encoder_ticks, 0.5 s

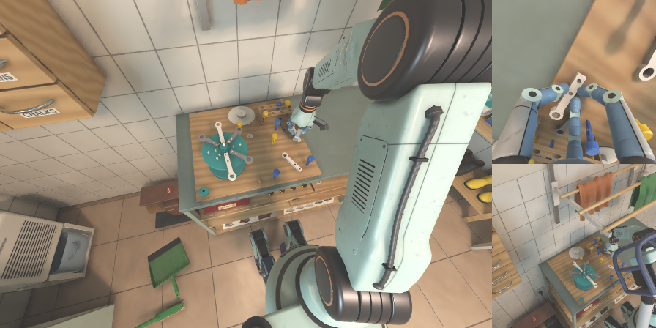R joints 16 22 102 5 45 -108, 457 -137 35, 0 0 -100, 2 100 0, 14, tips 0 -18 146, 11 8 145, -12 8 145. Torso joints 124. Base. Camera 54 194 596, 48 -12 -87, -25 -97 0
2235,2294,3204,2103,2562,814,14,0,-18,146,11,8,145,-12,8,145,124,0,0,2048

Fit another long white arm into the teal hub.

2167,2182,3208,2080,2663,745,0,0,-11,144,7,4,142,-9,5,143,124,0,0,2048
